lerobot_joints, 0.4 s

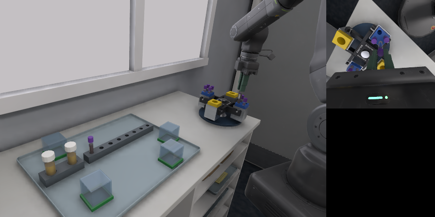R joints 7 31 92 0 57 -76, 501 -123 994, 0 0 -100, -93 36 0, 14. Torso joints 484. Base. Camera -130 561 1264, 81 -41 -42, -41 -91 8
{"j1.pos": 7.5, "j2.pos": 31.2, "j3.pos": 92.2, "j4.pos": 0.1, "j5.pos": 56.8, "j6.pos": -76.4, "grip.pos": 13, "t1.pos": 484.2, "forward.pos": 0.0, "left.pos": 0.0, "turn_left.pos": 0.0}

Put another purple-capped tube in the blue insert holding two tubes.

{"j1.pos": 7.5, "j2.pos": 34.4, "j3.pos": 93.8, "j4.pos": 0.1, "j5.pos": 51.9, "j6.pos": -76.4, "grip.pos": 9, "t1.pos": 484.2, "forward.pos": 0.0, "left.pos": -0.1, "turn_left.pos": 0.0}
